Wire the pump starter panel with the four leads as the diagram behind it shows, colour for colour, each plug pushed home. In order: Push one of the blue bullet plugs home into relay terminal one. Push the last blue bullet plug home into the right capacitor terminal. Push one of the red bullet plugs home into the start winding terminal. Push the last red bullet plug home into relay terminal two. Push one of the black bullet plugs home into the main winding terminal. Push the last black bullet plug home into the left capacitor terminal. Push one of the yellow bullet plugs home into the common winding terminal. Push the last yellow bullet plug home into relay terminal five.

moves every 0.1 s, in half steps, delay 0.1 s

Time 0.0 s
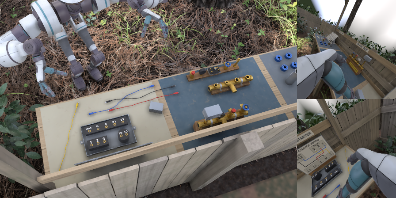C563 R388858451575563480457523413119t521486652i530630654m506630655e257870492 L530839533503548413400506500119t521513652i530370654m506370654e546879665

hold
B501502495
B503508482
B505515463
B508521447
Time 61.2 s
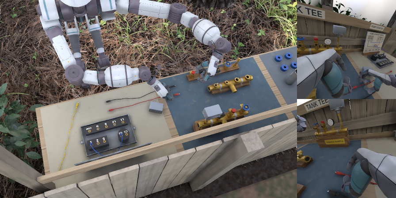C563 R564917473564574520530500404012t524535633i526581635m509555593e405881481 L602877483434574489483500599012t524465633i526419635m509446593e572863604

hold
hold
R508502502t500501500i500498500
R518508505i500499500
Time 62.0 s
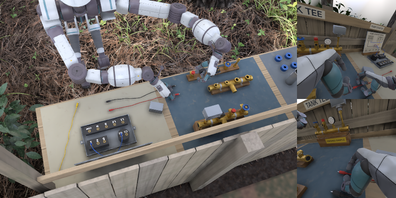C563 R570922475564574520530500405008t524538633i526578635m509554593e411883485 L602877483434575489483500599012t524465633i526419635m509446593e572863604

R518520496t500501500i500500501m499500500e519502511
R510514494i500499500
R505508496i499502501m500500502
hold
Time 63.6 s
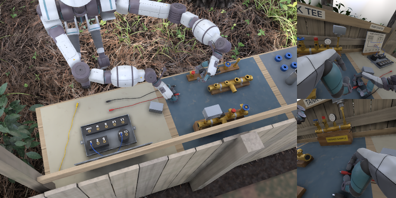C563 R573924474564574520530500405008t524538634i526578636m509554593e415883487 L602877483434574489483500599012t524465633i526419635m509446593e572863604

R500508500
hold
Rt500499500
Ri500499500
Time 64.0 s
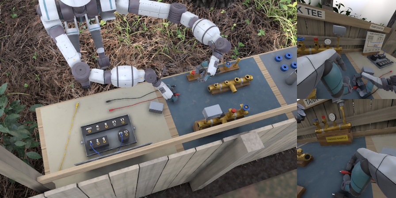C563 R573925474564574520530500405007t525539633i526578636m509554593e415883487 L602877483434575489483500599012t524465633i526419635m509446593e572863604

hold
Rt499499500
R500504500
Ri499500499
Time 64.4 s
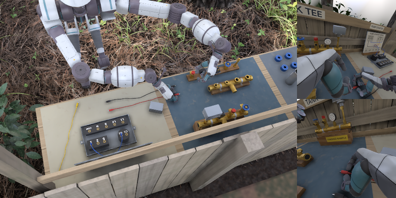C563 R573925474564574520530500405007t525539633i526578636m509554593e415883487 L602877483434575489483500599012t524465633i526419635m509446593e572863604

Rt499501501i500498500
Rt500504500i501495500
hold
Rt499504500i500495500
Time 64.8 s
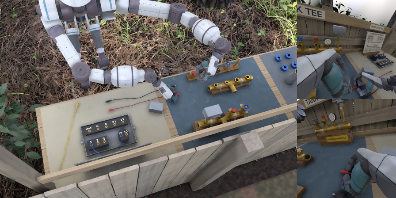C563 R573925474564574521530500405002t525541633i527574635m509554593e415884487 L602877483434575489483500599012t524465633i526419635m509446593e572863604

Ri500495500
Rt499503500i500495500
Rt499503500i500499500
Rt500502499i501497499
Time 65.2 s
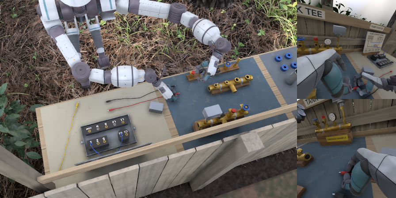C563 R573925474564574521530500405000t525543633i527570636m509554593e415883487 L602877483434575489483500599012t524465633i526419635m509446593e572863604

Rt500505498i501494497m500500497
Rt500508496i502491495m500499496
hold
Rm500500496
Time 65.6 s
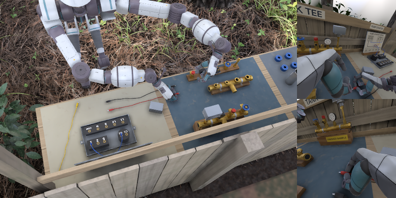C563 R573925474564574521530500405000t525544633i528569635m509554589e415884487 L602877483434575489483500599012t524465633i526419635m509446593e572863604

Ri501492496m500500496
Rm500500496
Rm500500496
hold
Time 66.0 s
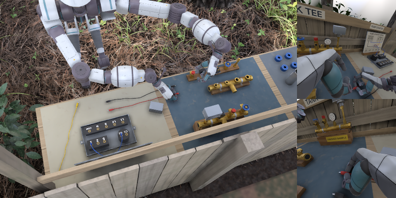C563 R573925474564574521530500405000t525544633i527569636m509554584e415884487 L602877483434575489483500599012t524465633i526419635m509446593e572863604

Rm500500496
hold
Rm500501497
hold
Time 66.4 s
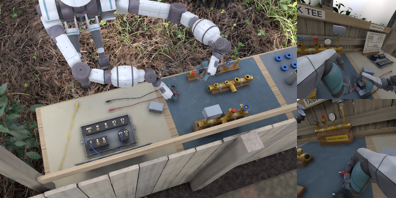C563 R573925474564574521530500405000t525544633i527569636m509555579e415884487 L602877483434575489483500599012t524465633i526419635m509446593e572863604

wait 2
R490476501493494505500
R479446504485488510500e485448478
R465410510472478517500e477408467
R452396517464468523500e469388465
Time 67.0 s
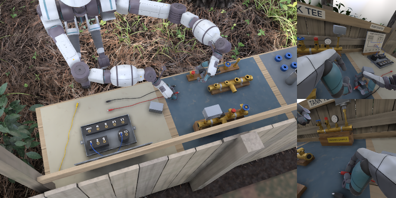C563 R570918474559578518535495407000t524544633i527569636m509555579e412874483 L602878483434574489483500599012t524465633i526419635m509446593e572863604

R440386517462462527500e458380465
R431390517464462528500e455382470
R424396513468462525500e444386473
R417402509472460526500e433394476
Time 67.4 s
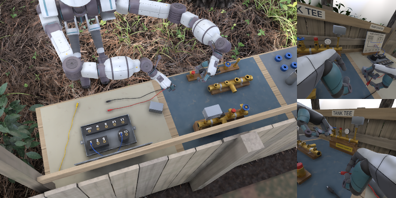C563 R557897478541591507559480422000t524544633i527569636m509555579e402850477 L602877483434574489483500599012t524465633i526419635m509446593e572863604

R406410505476460523500e421408477
R399418501478460522500e411422478
R392432493481460517500e403440478
R386444487482460515500e391454478
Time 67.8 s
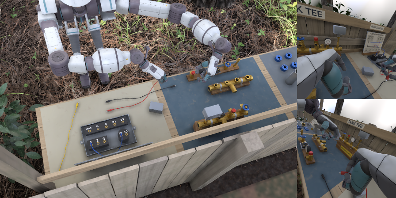C563 R537879478525597498581478445000t524544633i527569636m509555579e384834472 L602877483434574489483500599012t524465633i526419635m509446593e572864604

R380458477484460512500e380476477
R378468469484460507500e375490481 Le500498500
R376484459484460505500e373512482
R379490451483460502500e373518489
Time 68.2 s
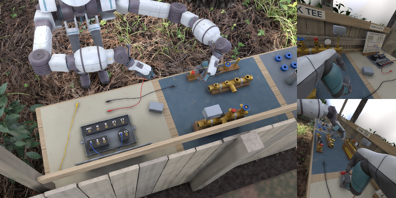C563 R512871473520597491594478473000t524544633i527569636m509555579e359831468 L602877483434574489483500599012t524465633i526419635m509446593e572863604

R384500442481460501500e373534493
R388508433478462499500e382544498
R396518424474462497500e393554502
R403524416471462495500e405558507
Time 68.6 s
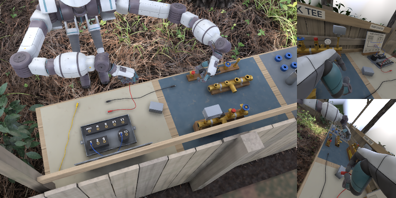C563 R489872460524595481597476503000t524544633i527569636m509555579e335839468 L602877483434574489483500599012t524465633i526419635m509446593e572863604

R412530407469462494500e420564508
R422538402466464495500e433570509
R434544397462466495500e449572508
R441552396459466495500t501507497m500501499e464572507
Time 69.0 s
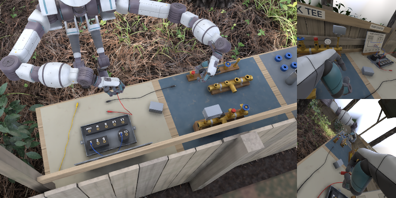C563 R472877441535588467591477534000t524544633i527569636m509555579e320853470 L602877483434575489483500599012t524465633i526419635m509446593e572863604

R450560397456466496500e475574509
R458570399454466497500t501508497e486576508
R466582408458472497500e496572507
R473592421466478499500t501507497e501570507
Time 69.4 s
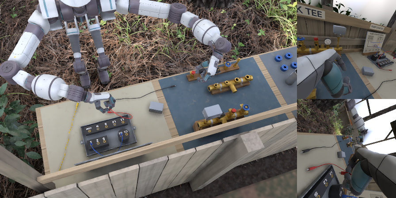C563 R462890419547574452579489560000t524544633i527569636m509556578e316869471 L602877483434575489483500599012t524465633i526419635m509446593e572863604

R482580442479488500500t501508496e503554506
R492560466491496500500t501507497e504536505
R496532486t501508496
R497514496t500505498i501494497
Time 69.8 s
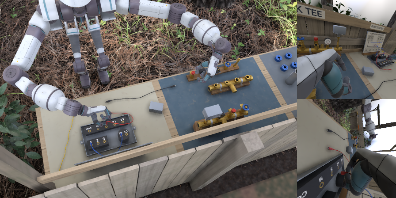C563 R459904408552567447574496567000t524544633i527569636m509556578e317878472 L602877483434575489483500599012t524465633i526419635m509446593e572863604

Rt501503499i501496498
Rm500500501
hold
hold
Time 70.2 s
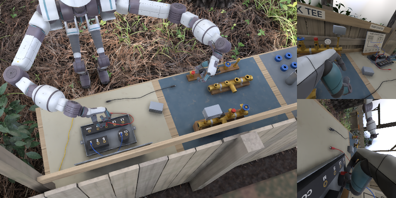C563 R459905408551567447574496567000t525544633i527569636m509556579e317878472 L602877483434574489483500599012t524465633i526419635m509446593e572863604

hold
hold
hold
hold
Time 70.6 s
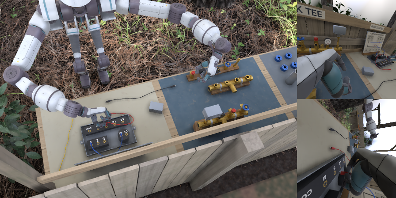C563 R459905408551567447574496567000t525544633i528569636m509556579e317877472 L602877483434574489483500599012t524465633i526419635m509446593e572863604

hold
hold
R500502500498500499500
R497512501493500492500
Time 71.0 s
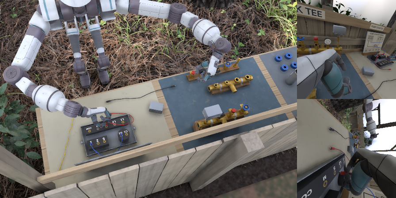C563 R459905408551567447574496567000t525544633i528569636m509556579e317878472 L602877483434574489483500599012t524465633i526419635m509446593e572863604

R492522502489500483500
R492522502492500486500t500504498
R497514501
R502506501
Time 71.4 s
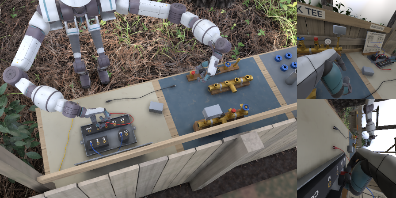C563 R458908408556560443574494567000t524544633i528569636m509556579e313884475 L602877483434575489483500599012t524465633i526419635m509446593e572863604

R502508501498500499500
R500508500
R498508499
R498508499
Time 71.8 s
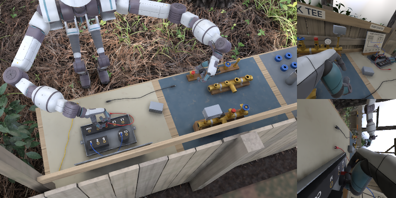C563 R458910408557559443574494567000t524544633i527569636m509556579e313885475 L602877483434574489483500599012t524465633i526419635m509446593e572863604

Rt502505498i501495497
Ri501494497
Rt502506497i501493496
Rt502507497i501492496m500500499
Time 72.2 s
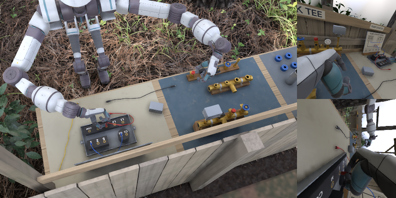C563 R458910408557559443574494567000t524544633i527569636m509556579e313885475 L602877483434574489483500599012t524465633i526419635m509446593e572863604

Rt502508497
Rt502510495i502489494m500499500
R501506498t504518491i504482489m500499502
R501508498t505525486i506476484m500500501
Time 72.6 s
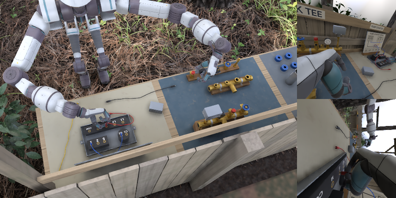C563 R458910408557559443574494567000t524544633i527569636m509555579e313885475 L602877483434574489483500599012t524465633i526419635m509446593e572863604

R499510497i506476483
R499514497t505525485i506475482
R499516497m500500499
R499520497
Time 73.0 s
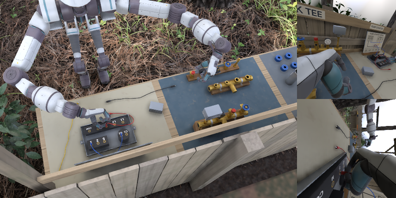C563 R458910408557559443574494567000t524545633i527570636m509556580e313886476 L602877483434574489483500599012t524465633i526419635m509446593e572863604

R499522497
R499524497
R499524497
R499524497e500500500
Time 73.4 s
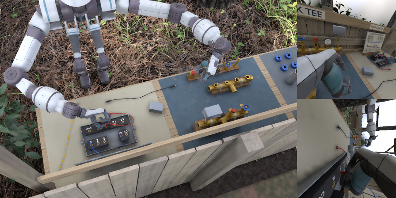C563 R458911408557558442574494567000t523545632i527570636m509555579e313887476 L602877483434574489483500599012t524465633i526419635m509446593e572863604

R499526497
hold
hold
hold
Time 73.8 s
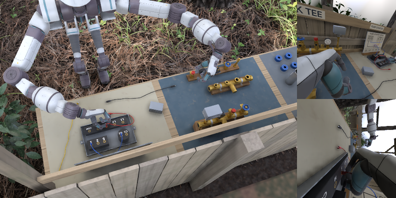C563 R458912408557559442574494567000t522545632i527570636m509555579e313886476 L602877483434574489483500599012t524465633i526419635m509446593e572863604

R497518498
R497520498
R497522498
R497524496
